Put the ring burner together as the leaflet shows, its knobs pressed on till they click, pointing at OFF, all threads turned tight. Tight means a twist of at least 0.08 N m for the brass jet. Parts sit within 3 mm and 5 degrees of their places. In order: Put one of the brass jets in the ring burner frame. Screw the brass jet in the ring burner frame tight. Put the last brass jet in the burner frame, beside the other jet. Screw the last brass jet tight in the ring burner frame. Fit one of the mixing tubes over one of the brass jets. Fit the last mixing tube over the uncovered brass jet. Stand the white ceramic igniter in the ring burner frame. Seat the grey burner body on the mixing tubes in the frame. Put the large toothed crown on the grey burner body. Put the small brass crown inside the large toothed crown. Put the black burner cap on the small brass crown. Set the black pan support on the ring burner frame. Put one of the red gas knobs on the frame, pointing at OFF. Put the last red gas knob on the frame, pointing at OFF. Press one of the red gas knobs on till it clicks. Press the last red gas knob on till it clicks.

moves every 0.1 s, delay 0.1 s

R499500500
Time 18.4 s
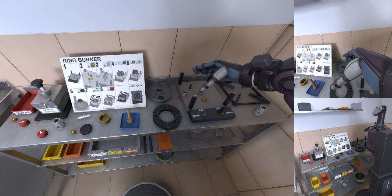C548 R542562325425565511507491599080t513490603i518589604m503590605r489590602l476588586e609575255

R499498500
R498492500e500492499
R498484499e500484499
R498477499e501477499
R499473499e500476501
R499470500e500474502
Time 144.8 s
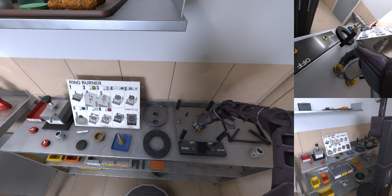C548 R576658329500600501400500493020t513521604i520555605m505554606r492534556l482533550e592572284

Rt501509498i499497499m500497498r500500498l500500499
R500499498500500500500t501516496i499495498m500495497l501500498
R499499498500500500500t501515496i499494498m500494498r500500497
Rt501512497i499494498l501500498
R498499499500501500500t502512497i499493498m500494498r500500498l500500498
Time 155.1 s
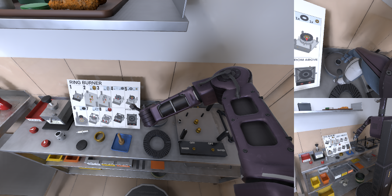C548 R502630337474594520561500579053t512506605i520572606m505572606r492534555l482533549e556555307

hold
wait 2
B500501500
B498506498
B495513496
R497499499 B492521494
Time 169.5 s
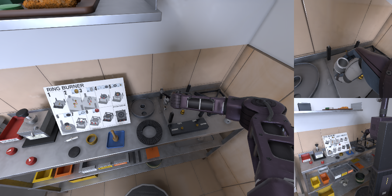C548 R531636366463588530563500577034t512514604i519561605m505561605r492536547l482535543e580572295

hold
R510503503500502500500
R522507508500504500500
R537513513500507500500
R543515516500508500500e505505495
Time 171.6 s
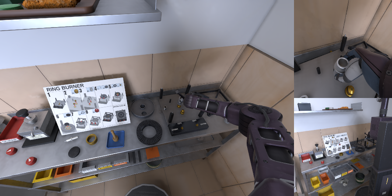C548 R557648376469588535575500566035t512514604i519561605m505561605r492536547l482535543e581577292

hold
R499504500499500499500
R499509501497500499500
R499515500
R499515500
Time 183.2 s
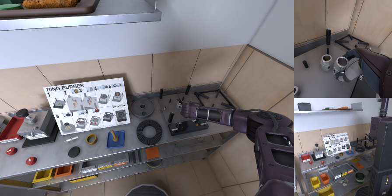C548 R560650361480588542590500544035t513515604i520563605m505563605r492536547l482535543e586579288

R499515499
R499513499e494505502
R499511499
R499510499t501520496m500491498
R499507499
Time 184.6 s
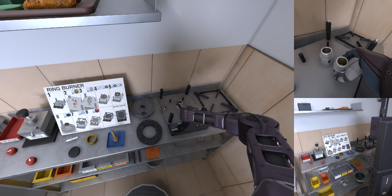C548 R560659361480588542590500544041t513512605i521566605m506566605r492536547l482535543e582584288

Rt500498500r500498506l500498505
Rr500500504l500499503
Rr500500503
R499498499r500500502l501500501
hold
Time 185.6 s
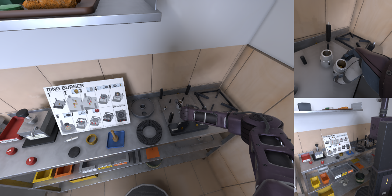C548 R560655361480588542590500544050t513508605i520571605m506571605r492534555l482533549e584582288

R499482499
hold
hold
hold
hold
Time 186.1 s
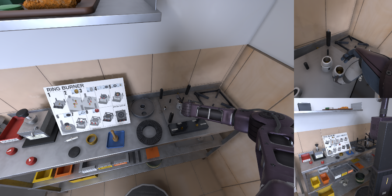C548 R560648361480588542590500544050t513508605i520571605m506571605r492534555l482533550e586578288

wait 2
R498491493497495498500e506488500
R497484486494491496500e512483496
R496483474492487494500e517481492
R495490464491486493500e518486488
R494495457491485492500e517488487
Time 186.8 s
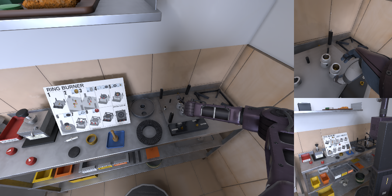C548 R559643355480592533584499555050t513508605i520571605m506571605r492534555l482533550e590573286

R493497455491485492500
R492499454491485492500
R493500454490485492500
R493502456491485492500e510494490
R494505458491485492500
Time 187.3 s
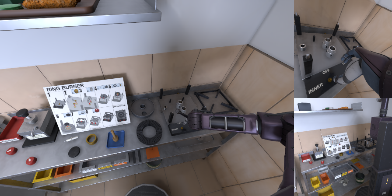C548 R556642333487598515568498573050t513508605i520571605m506571605r492534555l482533550e597569280

R494510469492487492500
R496514481494490493500
R497512492496494496500
hold
hold
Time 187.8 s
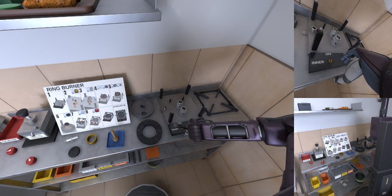C548 R555647322495600503554500584050t513508605i520571605m506571605r492534555l482533550e598569279

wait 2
Rt500498500i500503500m499496499
Rt499493501i497509501m499483491
Rt500486500i495514500m499471476
Rt500485499i494514498m500472464
Rt500489498
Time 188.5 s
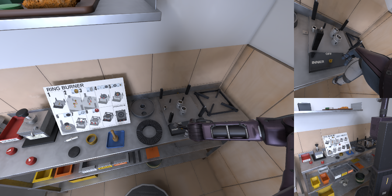C548 R555647322495600503554500584053t512501605i517580606m504553595r492534555l482533550e598569279

hold
Ri499502499m500498494
Rm500499495
Rm500500496
B499504500
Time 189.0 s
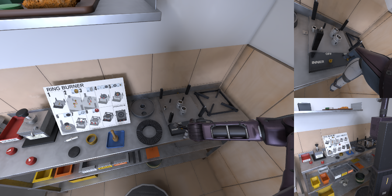C548 R555647322495600503555500584059t512490603i513586605m505536565r492534555l482533550e598569279

B496510500
B493518500
B490525500
B488532500
B485538500
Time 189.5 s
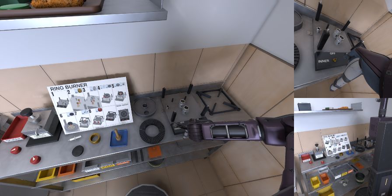C548 R554647322495600503554500584059t512490603i513586605m505537563r492534555l482533550e597569279

B483544500
B481550500
B479555501
B477560501
B476563501
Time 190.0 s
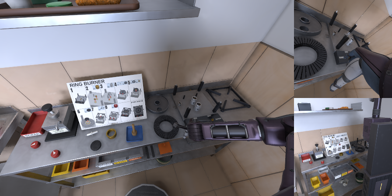C548 R554647322495600503554500584059t512490603i513586605m505537563r492534555l482533550e597569279

B475566500
B474568500
B473570500
B473570500
B473570500
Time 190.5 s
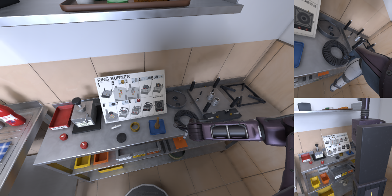C548 R554647322495600503555500584059t512490603i513586605m505537563r492534555l482533550e594569278

B473570500
B474567501
B475565501
B476561500
B478557500
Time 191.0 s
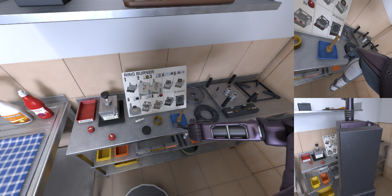C548 R555647322495600503555500584059t512490603i513586605m505537563r492534555l482533550e599569279

B480552500
B482547501
B484542500
B486536500
B489529500
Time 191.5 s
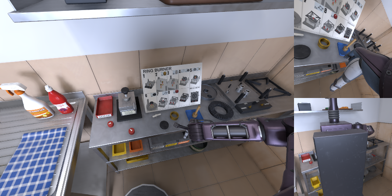C548 R555647322495600503555500584059t512490603i513586605m505537563r492534555l482533550e597569278

B491522501
B494515500
hold
hold
hold
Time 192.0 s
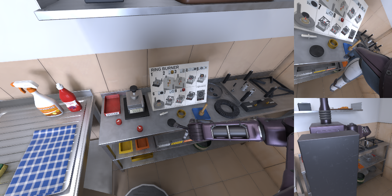C548 R555647322495600503555500584059t512490603i513586605m505537563r492534555l482533550e599569279

hold
hold
hold
R493501505500496496500t501501500i500499500
R489502512500492493500t501504501i500498500
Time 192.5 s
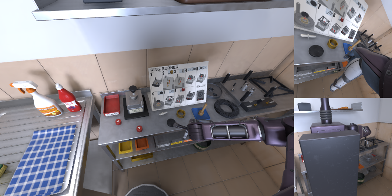C548 R555647322495600503555500584059t512490603i513586605m505537563r492534555l482533550e598569279

R485503517499489490500t500506502i500494501m500500499
R484503517499488490500t500505501i500499500m501500500
R485503517499488489500t500507501i499500500m500500499
R485503516500488490500t500504500i500504499m500500501
R485503516500488490500i500503498
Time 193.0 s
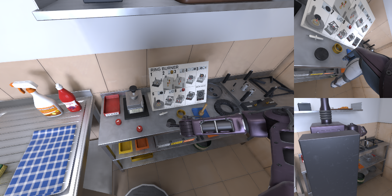C548 R549649329509600502540495592048t513497605i513578607m505537562r492534555l482533550e591570287

R485503516500488490500t500503500i500502499e477499518
R485503517500489490500t500503500i500502499
R484503517500489490500t500503500i500497499m500500499
R484504516499489490500t500503499i500497498
R485504515499488490500t500503499i500506498
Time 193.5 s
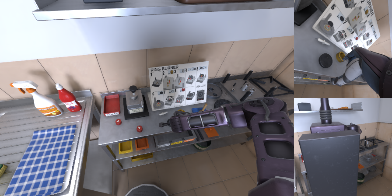C548 R544650337523597504523491597043t513501605i513577607m505537563r492534555l482533550e580570295

R485503515499488490500t500503500i500511499
R485503515500488490500i500498500
R484503516500488490500t500508500i500486500m500500499r500500499l501500499
R484504516500488490500t500504500i500490500m500500501r500500501l501500500
R485504516500489490500t500503500i500492500m500500501
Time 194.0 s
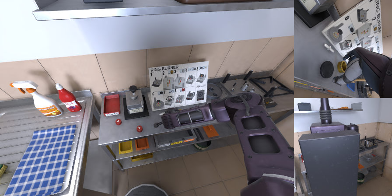C548 R537652345539592509500490600037t513506605i513575606m505537562r492534555l482533549e571571300

R486503515500489490500t500502500i500496500l500500501e476501509
R485503515499488490500i500496500
R485503515499488490500t500503500i500495500
R485503516500489490500t500504500i500495500e483507503
R485504515500489490500t500504500i500495500e485511501
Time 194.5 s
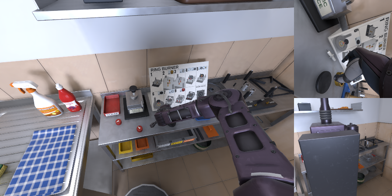C548 R532654352550585516482493598028t513511604i513567606m505537563r492534556l482533550e560572304

R485504515500488490500t500504500i500495500e488513499
R485504514500488490500t500504500i500495500e488514498
R488508513500490492500t500504500e489517497
R490511509500493494500t500504500e490519496
R495509505500496496500t500502500i500496499e495514496
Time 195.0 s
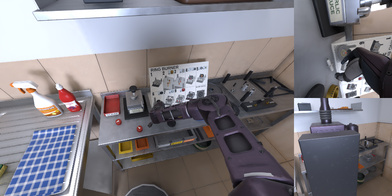C548 R526656360559577525463498593019t513517605i513559606m505537563r492534556l482533550e553578304

Rt500508499i501491498m500500498r500500498l500500499
Rt499502500i499500500m500500499r500499500l500499500
Rl500499500
Ri499505501m500500501r500500501l500500501
Rt500499500i500502500
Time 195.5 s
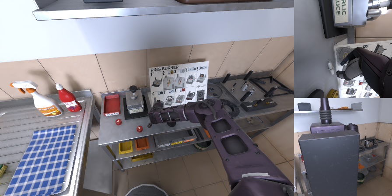C548 R524658363561574528458500591011t513522604i513556605m505537562r492533555l482532550e552582303

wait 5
R499500499
hold
hold
hold
R501509499500499501500e502509496
R502518500499498501500e502519492
R503523500e500526489
R501521500e497524489
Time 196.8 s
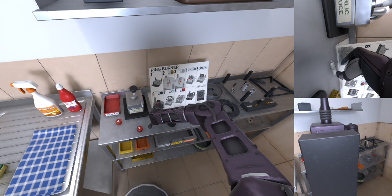C548 R524661363561574528458500591013t512521604i513558605m505537562r492534556l482533551e552585301

R500514499
hold
R499500499501500500500
Rt500505500i500495500
hold
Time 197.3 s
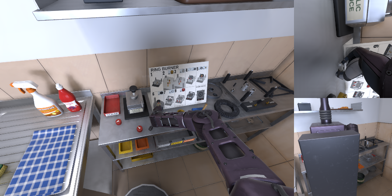C548 R525668363560575528457500590013t512521604i513558605m505537562r492534556l482533551e552591299

R499499499t500505500i500495500
Rt500504500i500495500
Rt500504500i500495500
Rt500504500i501495500
Rt500501500
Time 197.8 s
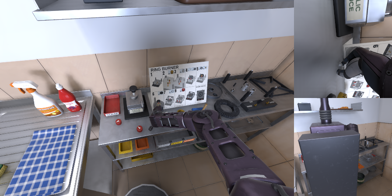C548 R525668363560575529457500590003t513527605i513551606m505537562r492534556l482533551e552591299

Rt500505498i501494498m500500499r500500499l500500499
Rt501511496i502488495m500500497r500500497l501500498
Rt501516494i502486494
Rt502515495m500500497l501500498
Rt502515495m500500497r500500498l501500498
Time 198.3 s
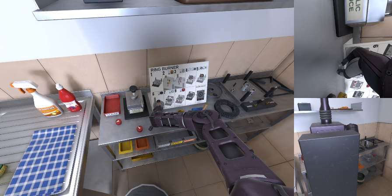C548 R525668363560575529457500590001t513529604i514548605m505537560r492534554l482533549e552591299

Rr500500498
Rm500500497r500500498l500500498
Rt502513496i502489496r500500498l500500498
Rt501508498i501493498m500500497r500500498l500500498
R500491498t501507498i501495498r500500498
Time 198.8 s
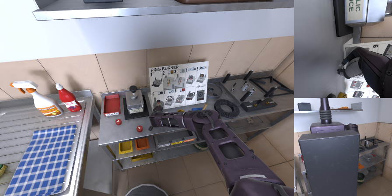C548 R525668363560575529457500590001t513529604i513548605m505537556r492534551l483533546e552591299

R502477497499501502500i501494498r500501498l500501499
R510467492498502506500
R521466484497504512500
R530470477495506517500t501508498i501492498r499501499l500501499
R534472474494507520500t501509497i501490497m500501499e561475482
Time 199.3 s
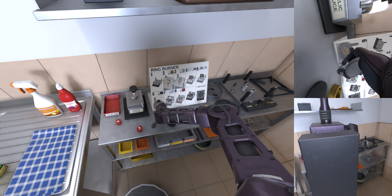C548 R530657359553581525460498592001t513529604i513549605m505537554r492535549l482534544e562584299

R534473473494507521500t502511496i502489496e559475476
R534473473494507521500t502512496i502487495r500501499l500501499
R533474474494507521500t502514495i503486494
R535474474494507520500
R535475473494506520500m500500499
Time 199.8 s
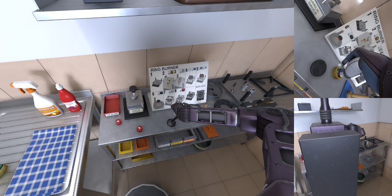C548 R543646348528595513470495595001t513529604i514548605m505538553r492536547l482535543e589574287

R534475473494506520500
R533475474494506521500
R533475474494507520500
R534475474494507520500
R533476474494506520500
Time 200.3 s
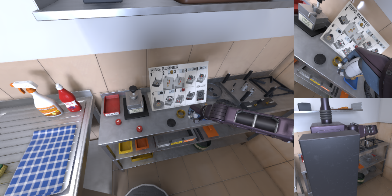C548 R560633334493600502483497599001t513529604i515548605m505538552r492536547l482535543e607565266

R530479477495506518500
R523483482496505514500
R514490488497503509500t503512496i500489496
R506495495499501505500t503508498i499493498
Rt502506498i499494498m500500501
